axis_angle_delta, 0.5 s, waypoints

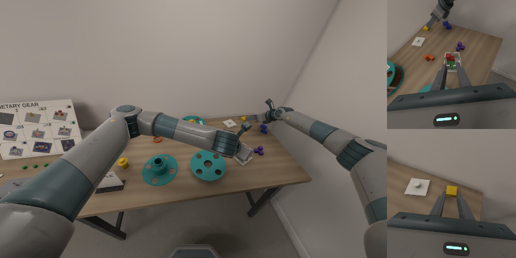R 888 -405 48, 71 29 -64, 38 -92 0, 36. L 534 -224 132, 50 -49 -71, -70 -71 -1, 30. Base. Head 0 41. Camera 141 -3 607, 75 0 -66, 0 -100 0

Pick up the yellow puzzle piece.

right position: 0.1 0.0 -0.1; rotation: -0.70 -0.15 -0.69 0.1; gripper: 5.4
left position: 0.0 0.0 0.0
head: -0.1 0.0
